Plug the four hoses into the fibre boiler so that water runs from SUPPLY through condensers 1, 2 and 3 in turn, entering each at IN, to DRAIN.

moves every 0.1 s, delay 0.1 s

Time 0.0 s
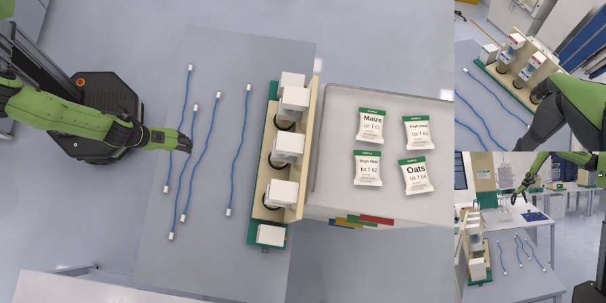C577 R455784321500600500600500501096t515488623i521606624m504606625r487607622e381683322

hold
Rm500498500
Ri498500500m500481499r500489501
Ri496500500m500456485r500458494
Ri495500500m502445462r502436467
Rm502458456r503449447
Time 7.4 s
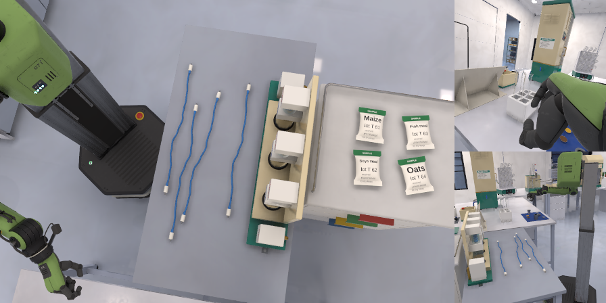C577 R392804218552582475514463408014t517527607i518567608m506544574r490540566e298777290

B500500546
R501499501 B500500553
B500500559
B500500565
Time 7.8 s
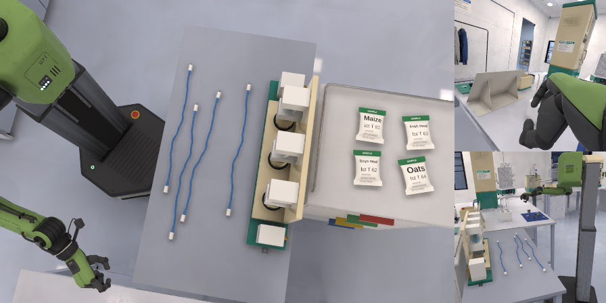C577 R414804224555582482527462411014t517527607i518567608m506544574r490540566e310778283

B500500569
R501500501 B500500574
B500500577
B500500580
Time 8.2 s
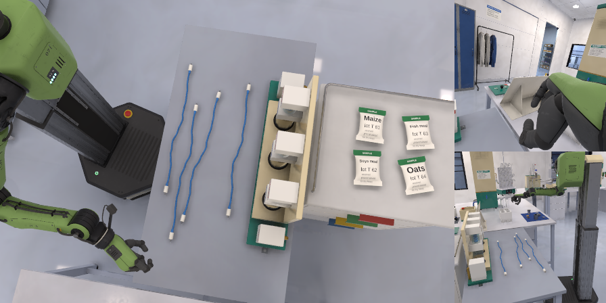C577 R444804240558582495545462419014t517527607i518567608m506544574r490540566e329778275

B500500582
B500500584
B500500585
B500500585
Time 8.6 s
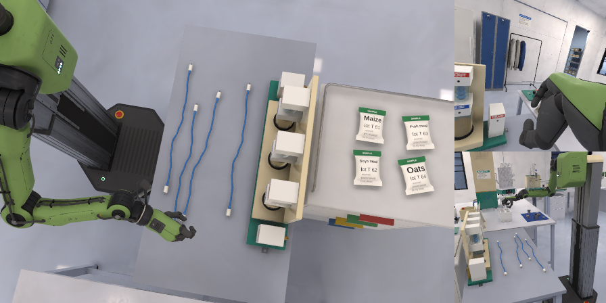C577 R473804264557582509564462433014t517527607i518567608m506544574r490540566e353778271

B500500583
B500500581
B500500579
B500500576
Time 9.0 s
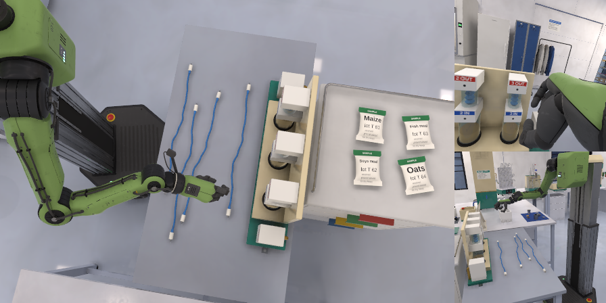C577 R496804296553582522578462450014t517527607i518567608m506544574r490540566e377778273

B500500571
B500500567
B500500561
B500500556
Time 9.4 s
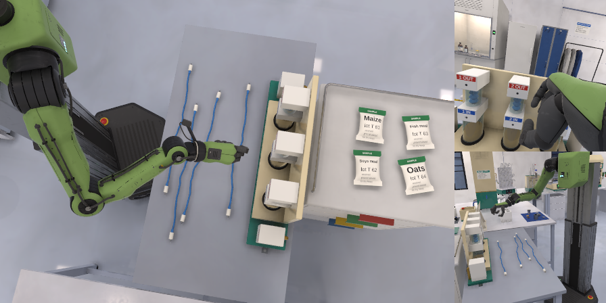C577 R508804326547582533587463468014t517527607i518567608m506544574r490540566e398778279

B500500549
R500500499 B500500542
B500500535
B500500527
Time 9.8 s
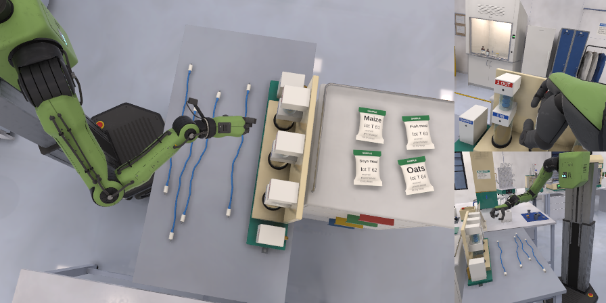C577 R513804348542582539591462480014t517527607i518567608m506544574r490540566e411778286

B500500519
R499499499 B500500511
hold
R500500499
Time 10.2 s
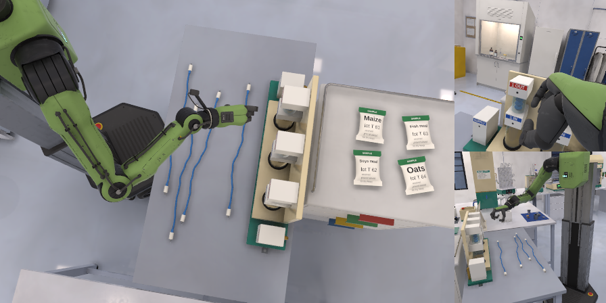C577 R514804356540582542592463485014t517527607i518567608m506544574r490540566e417777289

hold
R500500500
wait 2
R500501500
R500504500e500504500
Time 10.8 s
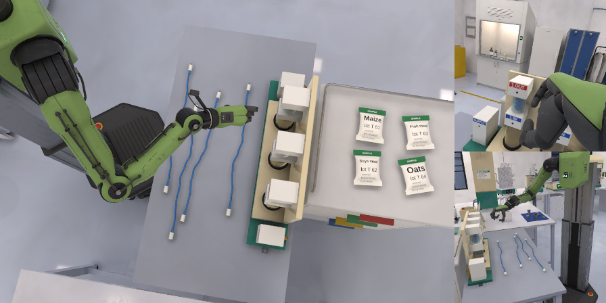C577 R514804355540582542592463485014t517527607i518567608m506544574r490540566e417777289

R500510500e500511500
R500517500e500517500
R500522500e499521501
R500525500e498523502
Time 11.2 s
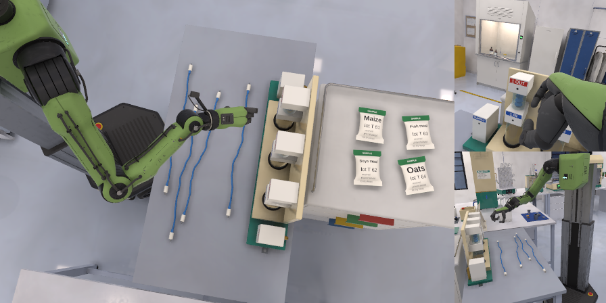C577 R514809355540582542592463485014t517527607i518567608m506544574r490540566e417781289

R500525500e499523502
R499522500e500522500
R499522501e500522500
R500522500e500522500
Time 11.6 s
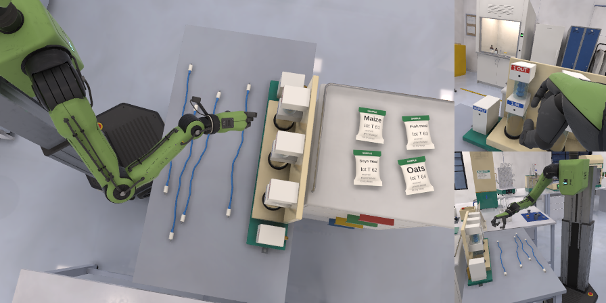C577 R514819355540582542592463485014t517527607i518567608m506544574r490540566e416791290

R500521500e500521500
R500520500e500520500
R499521500e500521500
R499522500e500522500
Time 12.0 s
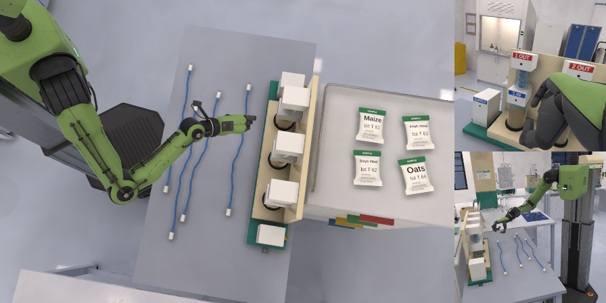C577 R514828355540582542592463485014t517527607i518567608m506544574r490540566e416801290

R500522500e500522500
R500522500e500522500
R500520500e500521500
R499516500e501519498
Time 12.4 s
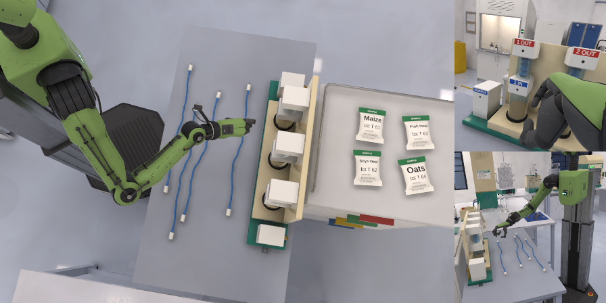C577 R514838355540582542592463485014t517527607i518567608m506544574r490540566e416810289

R499510500e502513498
hold
R500500501
hold
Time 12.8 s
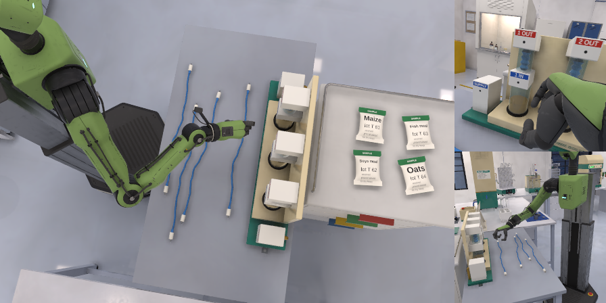C577 R514843355540582542592463485014t517527607i518567608m506544574r490540566e417816289

hold
hold
R510516502498505503500
R520532505497509507500
